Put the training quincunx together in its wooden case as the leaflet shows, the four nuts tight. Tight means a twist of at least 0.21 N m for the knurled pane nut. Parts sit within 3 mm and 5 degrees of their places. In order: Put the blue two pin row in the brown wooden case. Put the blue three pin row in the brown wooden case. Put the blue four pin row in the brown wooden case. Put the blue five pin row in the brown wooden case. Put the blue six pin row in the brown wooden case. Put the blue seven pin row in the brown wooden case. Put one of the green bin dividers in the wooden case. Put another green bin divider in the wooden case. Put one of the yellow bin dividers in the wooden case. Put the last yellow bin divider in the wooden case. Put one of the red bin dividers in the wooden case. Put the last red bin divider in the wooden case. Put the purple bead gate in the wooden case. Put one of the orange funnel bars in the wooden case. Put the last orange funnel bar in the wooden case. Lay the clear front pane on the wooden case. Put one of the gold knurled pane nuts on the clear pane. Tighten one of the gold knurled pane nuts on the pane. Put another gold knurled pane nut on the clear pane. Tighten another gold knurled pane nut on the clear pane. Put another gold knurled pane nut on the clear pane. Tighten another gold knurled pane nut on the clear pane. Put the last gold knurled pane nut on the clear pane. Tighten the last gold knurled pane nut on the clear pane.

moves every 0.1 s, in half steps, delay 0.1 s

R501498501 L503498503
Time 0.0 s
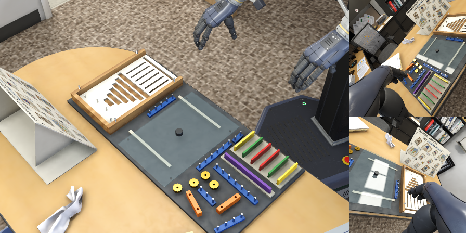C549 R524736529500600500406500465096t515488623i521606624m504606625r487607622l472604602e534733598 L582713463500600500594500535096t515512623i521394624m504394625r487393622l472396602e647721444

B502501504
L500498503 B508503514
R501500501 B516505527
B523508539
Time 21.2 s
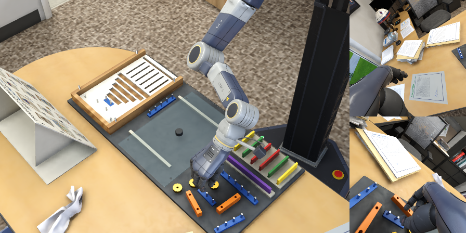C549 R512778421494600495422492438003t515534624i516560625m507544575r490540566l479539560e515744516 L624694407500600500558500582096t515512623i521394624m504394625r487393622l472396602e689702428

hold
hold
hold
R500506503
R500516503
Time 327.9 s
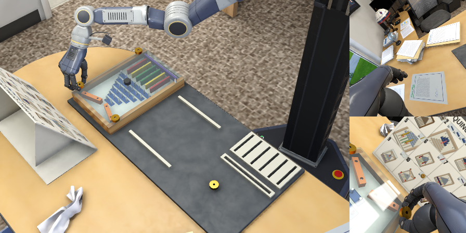C549 R407779528500600500447500415019t515530624i524563625m506565625r491540559l479540553e495731551 L624694407500600500558500582096t515512623i521394624m504394625r487393622l472396602e689702428

R501498501500520500500l500501499
R501498501500540500500r499501499l500501499
R501498499500566500500t501514496m499493498
R500500500500588500500r499501499
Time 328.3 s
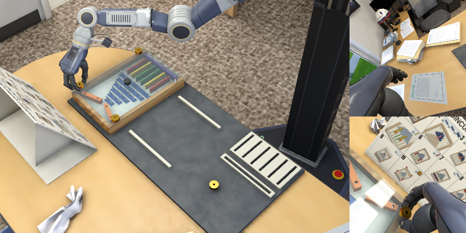C549 R407779528500600500434500425019t515530624i524563625m507565625r490542557l478541551e498736550 L624694407500600500558500582096t515512623i521394624m504394625r487393622l472396602e689702428

R501500501500598500500t502515495i499492497r500501499
R501500501500598500500m500493497
R501500501500598500500
R501498501500600500500
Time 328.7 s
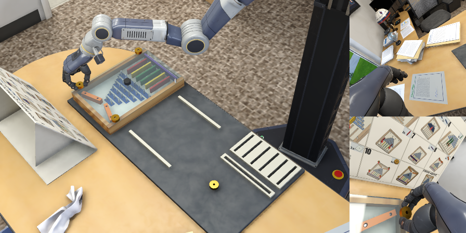C549 R407779528500600500401500486019t515530624i524562625m506565625r490543556l478542551e508745544 L624694407500600500558500582096t515512623i521394624m504394625r487393622l472396602e689702428

R501500501501602499500
R501500501500606497500
R501498501501606499500t501511497i499494498m500495498
R503498503503582500500t500503500i500498500m500498500
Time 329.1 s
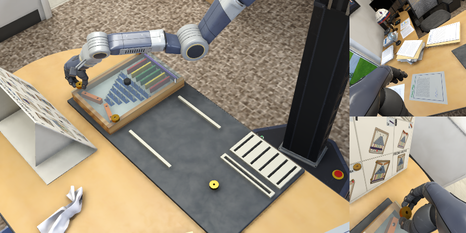C549 R407779528500600499420501560019t515530624i524562625m507565625r490543556l478542551e504741534 L624694407500600500558500582096t515512623i521394624m504394625r487393622l472396602e689702428

R503498503500548500500t500499500i500501500m500501500
R503496503500506500500t500498500i500503500m500502500
R504498502500464500500t501497500i500504500m500503500
R504500502499424499500t500496500i500505500m500504500r500500501
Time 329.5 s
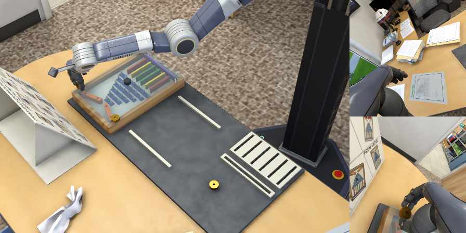C549 R407779528500600500447500585023t515527624i525564625m507566625r490543556l478542551e497732528 L624694407500600500558500582096t515512623i521394624m504394625r487393622l472396602e689703428

R501500501499400499500t500496500i499506500r500497503l500499501
R501498501500396500500r500498506l501498505e537546553
R501498501499398501500m500501500r500499504l500499504
R501498501499400501500r500500503l500499503
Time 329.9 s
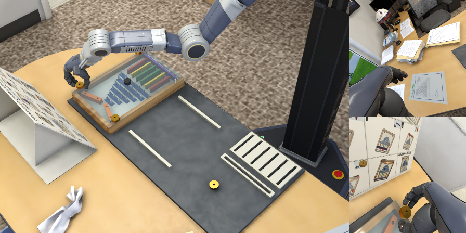C549 R407779528501600500406501534032t515523624i524571625m507570625r490540559l478540553e507744537 L624694407500600500558500582096t515512623i521394624m504394625r487393622l472396602e689703428

R499496501499400501500r500501504l501498503
R501498501497400500500t500504500i500496500m499495500r500500505l501499504
R501498501497400500500e458456543
R500498503497408500500i500496500
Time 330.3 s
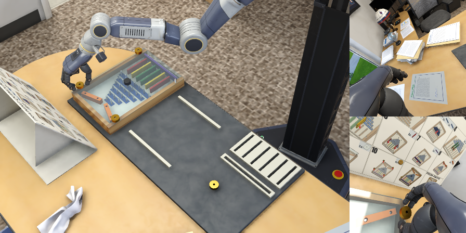C549 R407779528501600501409501459031t515524624i524570625m507570625r490541564l479538558e505743546 L624694407500600500558500582096t515512623i521394624m504394625r487393622l472396602e689703428

R500496503496428501500t500503500i500496500m500495500
R501496501496452501500t500503500i500496500
R501496501499478501500t500498500i500496500m501500500
R503496500500494500500t500499500i500499500m500499500
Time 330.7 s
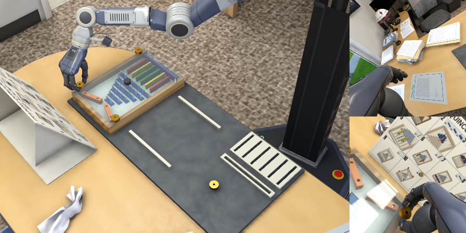C549 R407779528500600500441500419023t515527624i524566625m506565625r490541566l479539559e495732551 L624694407500600500558500582096t515512623i521394624m504394625r487393622l472396602e689703428

Rt500507499i499497499m500496499r500500499
Rt501513497i499495498m500493497r500500497l500500497
R503498503500506500500t501510498i499496499m500495498l501500497
R501500501500524500500t501510498i499495499m500494498r500500497
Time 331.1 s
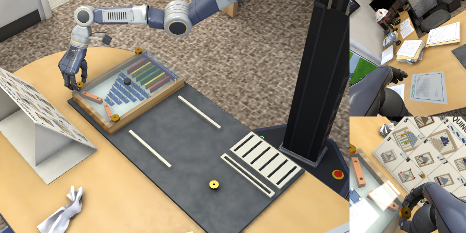C549 R407779528500600500446500416021t515528624i524564625m506564626r490541566l479539559e494731551 L624694407500600500558500582096t515512623i521394624m504394625r487393622l472396602e689703428

R503500500500546500500r500500497l501501498
R501500499500574500500t501511497i499493498m500493497l500500498e548558466
R503502500500594500500t502513497i499492498m499491497r500500497l500500498
R501502501500600500500t502515496r500500497l500500498
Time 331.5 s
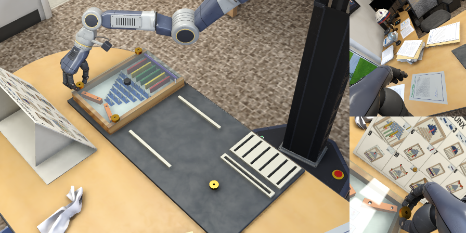C549 R407779528500600500421500439020t514529624i523564625m506564625r490541561l479539555e502740548 L624694407500600500558500582096t515512623i521394624m504394625r487393622l472396602e689702428

R501500501501600499500t503516495i499492497m499490496l500501498
R501500501501600499500r500501497l500501498
R501502501501600499500
R501500501501600499500
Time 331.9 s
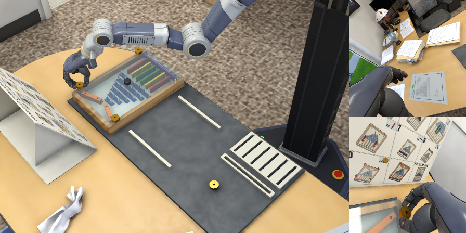C549 R407779528501600499401501511019t515529624i524564625m506563625r490541558l479540552e508746540 L624694407500600500558500582096t515512623i521394624m504394625r487393622l472396602e689702428

R501500501503604500500m500492497r499501499l500501499
R501500501503598500500t501509498i499495499m500495499
R501500501501574501500t500502500i500499500m500499500r500500501l500500501
R501498501500540500500t500499500i500501500m500501500r501499501l500499501
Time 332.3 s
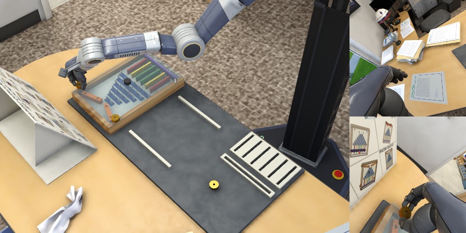C549 R407780528500600500436500577020t515529624i524564625m506563625r490542556l478541551e500736529 L624694407500600500558500582096t515512623i521394624m504394625r487393622l472396602e689702428

R501498501500496500500t500498500i500503500m500503500
R501500501500456500500t500497500i500504500m500504500
R503500500499422499500t500496500i500505500m500506500r500500501l501500501
R503498500499400499500r500499503l501499502
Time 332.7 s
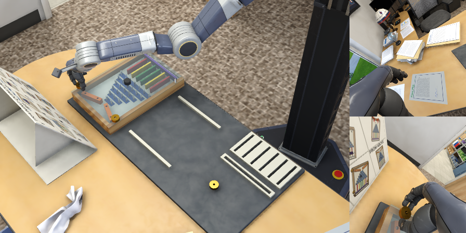C549 R407780528500600500437500578025t515526624i524567625m506566625r491541558l478540552e500736529 L624694407500600500558500582096t515512623i521394624m504394625r487393622l472396602e689703428

R501498501499396501500r499499506l501499505e536544552
R500498503500400503500i500501500l500499504
R500498503499400501500m501501500r499500504
R501498501499400501500t500501500m501499500r500500503l500500503
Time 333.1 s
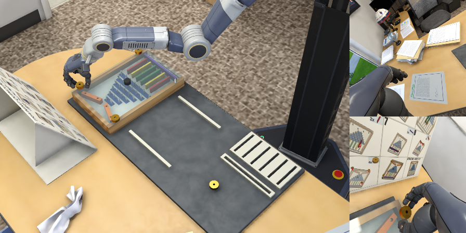C549 R407780528501600501401501513032t515523624i524570625m506571625r490540563l479539556e508746539 L624694407500600500558500582096t515512623i521394624m504394625r487393622l472396602e689703428

R501498501499400501500t500505500i500496500m500495500
R499496501497398500500e451450544
R500496503497408500500t500504500i500496500m500494500
R501496504497432500500t500504500i500496500m500494500
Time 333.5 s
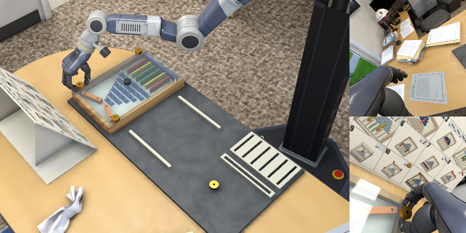C549 R407780528501600501420501440026t515527624i524568625m506567626r490540566l479539559e502740548 L624694407500600500558500582096t515512623i521394624m504394625r487393622l472396602e689702428

R501496501497458500500t500504500i500496500m500499499
R503496500497480500500t500499500i500496500m500500499
Rt500503499i499499500m500496499
Rt501510497i499497499m500492498r500501498l500500499
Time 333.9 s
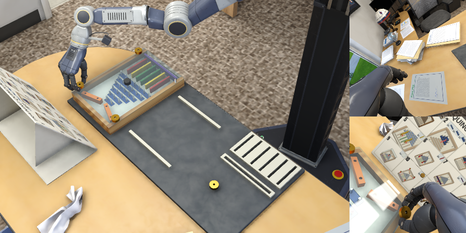C549 R407780528500600500446500416022t515528625i524564625m506566625r490540566l479539559e494731551 L624694407500600500558500582096t515512623i521394624m504394625r487393622l472396602e689703428

Rt501513496i499496498m500491497r500500497l501500497
R501498501500510500500t501512497m500492497r500500497
R501498501500528500500r500500497l501501497
R501498499501550501500r500500497l501500497
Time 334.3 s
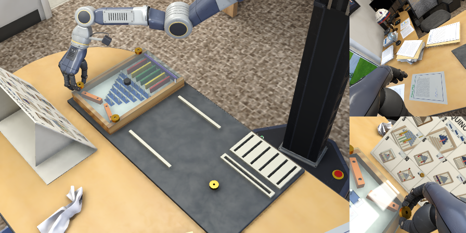C549 R407780528500600499442500419020t515529624i524564625m506564626r490540563l479539557e495732551 L624694407500600500558500582096t515512623i521394624m504394625r487393622l472396602e689702428

R501500499503576500500r500500497l500500498
R501500501500594500500t500513496m499492497r500500497l500500498
R501500501500598500500t501514496i499495499m499491497r500501497l500500498
R501500501500598500500t501517495i499494499m500489496l500501498
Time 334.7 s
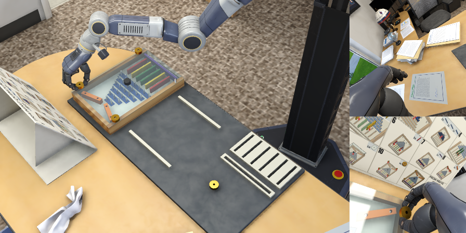C549 R407780528500600500406500466020t515530624i524564625m506564626r490540559l479539554e505743547 L624694407500600500558500582096t515512623i521394624m504394625r487393622l472396602e689702428

R500500500500600500500m500489496r500501498
R500500500500600500500l500501499
R501500501501602499500r499501499l500501499
R501500501501610499500
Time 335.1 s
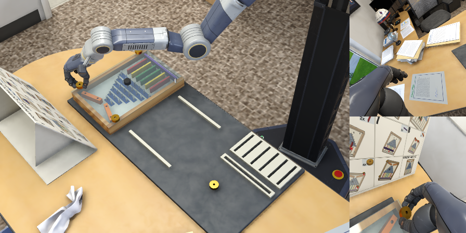C549 R407780528500600499405500531019t515529624i524563625m506564626r490541557l479540552e507745538 L624694407500600500558500582096t515512623i521394624m504394625r487393622l472396602e689702428

R501500501500598500500t500508498i499497499m500495498
R501498501500570500500t500501500i500501500m501500500r501499500l500499501
Rt500499500i500502500m500502500
R503498503501490499500t501498500i500503500m500503500
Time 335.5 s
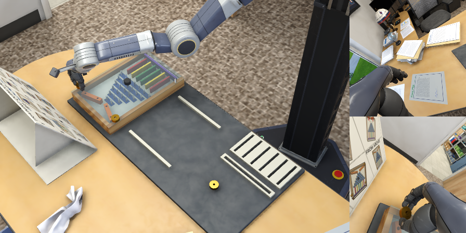C549 R407780528500600500447500585021t515529624i524564625m507565626r490541557l478541552e497732528 L624694407500600500558500582096t515512623i521394624m504394625r487393622l472396602e689703428

R501498501500448500500t501497500i500504500m499503500
R501500501499412499500t500495500i500505500m500505500r500500502l501500502
R503500503499396499500i500504500r499500504
R503498503499396501500i500503500r499499504l501499505e534538553
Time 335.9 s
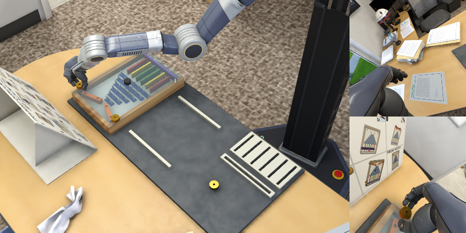C549 R407780528501600500415501553030t515524624i524569625m506570626r491540558l479540553e503740533 L624694407500600500558500582096t515512623i521394624m504394625r487393622l472396602e689703428

R501498501499398501500r499500505l500499504
R501498501499400501500r500500504l500499504
R500498500499400501500t500504500i500498500m500495499r500500504l500500503
R500498500499400501500t500505500i500496500m500494499
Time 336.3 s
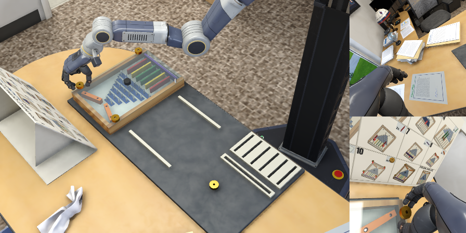C549 R407780528501600501402501479034t515522624i524571625m507571626r490540564l479539558e507745543 L624694407500600500558500582096t515512623i521394624m504394625r487393622l472396602e689702428

R500498503497402500500t500505500m500494499e448450541
R500498503497416500500t500504500i500496500m500495500
R501496504497438500500t500504500i500496500m500496500
R503494500497462500500t500499500i500496500m500501500
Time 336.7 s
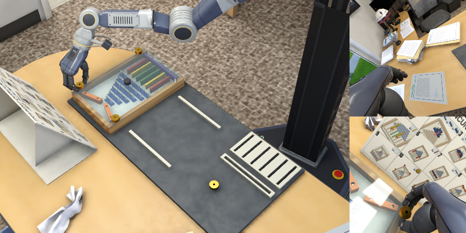C549 R407780528500600501437500422023t515527625i524566625m507564625r490540566l479539560e498736551 L624694407500600500558500582096t515512623i521394624m504394625r487393622l472396602e689703428

R503496500t500501500i500501500m500499500
Rt500507498i499498499m500496498r500500499l500500499
R503498500500500500500t501514497i499496499m499493498r500500497l501500497
R501498501i499495499
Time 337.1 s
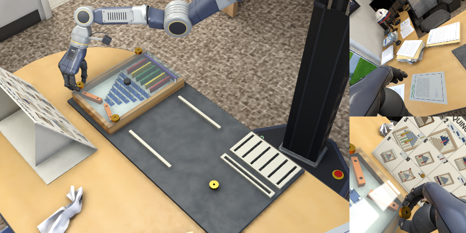C549 R407780528500600500446500416021t515528624i523565625m507564625r490540565l479539559e494731551 L624694407500600500558500582096t515512623i521394624m504394625r487393622l472396602e689703428

R501498501500512500500t501512497i500495499m500493498r500500497l501501497
R503498500500532500500i500494499r500500497l501500497
R502498496500558500500l500500498e542552474
R501500499500584500500r500500497l500500498e552558456
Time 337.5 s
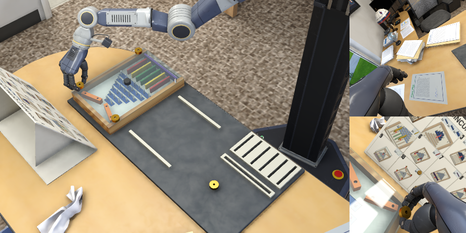C549 R407780528500600500433500426020t514529624i524564625m507564625r490540561l479539555e497734551 L624694407500600500558500582096t515512623i521394624m504394625r487393622l472396602e689702428

R503500500500598500500t503516495i499495498m499492497r500501497l500500498
R503500500501600499500t504517495i498494498l500501498
R501500499501600499500m499491496r500501498l500501498
R501500499501600501500i499493498
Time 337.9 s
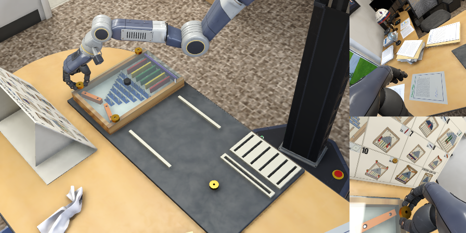C549 R407780528501600500401501490019t514530624i523564625m506563625r490540558l479540553e507745542 L624694407500600500558500582096t515512623i521394624m504394625r487393622l472396602e689702428

R501498499501600501500r500501499l500501499
R500498500501602499500
R500500500501606499500t502515496m500493497
R500498500503590500500t501507498i499497499m500497499
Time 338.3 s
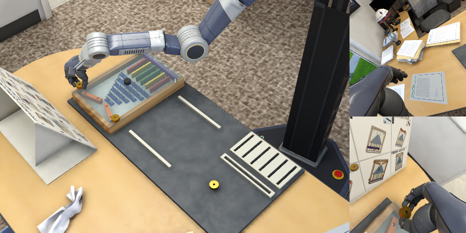C549 R407780528501600499422501562019t515529624i524564625m506563625r490541557l478541552e505742533 L624694407500600500558500582096t515512623i521394624m504394625r487393622l472396602e689702428

R500498500503562500500t501500500i500501500m500501500r500499500
R501498501500522500500t501498500i500502500m500502500
R501496501500480500500t501498500i500504500m500503500
R501498501500442500500t501497500i500504500m500504500
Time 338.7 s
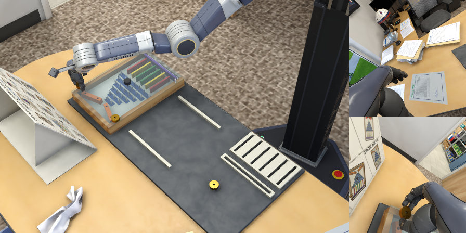C549 R407780528500600500446500584023t514527624i524566625m506565625r490541557l478541552e497731527 L624694407500600500558500582096t515512623i521394624m504394625r487393622l472396602e689703428

R501500501499410499500t500495500i500504500m500506500r500500503l500498502
R503500503500398500500t500496500r500499504l500499503e543554551
R503498503500398500500i500502500r500500507l500499503
R503498500500400500500e512518550
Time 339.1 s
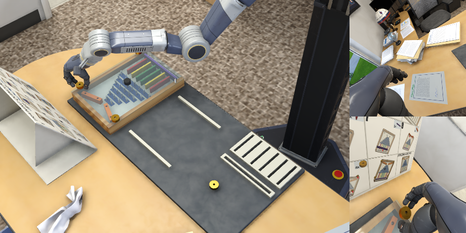C549 R407780528501600500406501533033t515523624i524570625m506571625r491540560l478540554e506743535 L624694407500600500558500582096t515512623i521394624m504394625r487393622l472396602e689702428

R500498500499402501500m501500500l501499505
R500500503497402500500t500505500i500497500m501496500r499500503
R500500503497398500500i500496500
R500498503497398500500t500505500m500495500r500500501
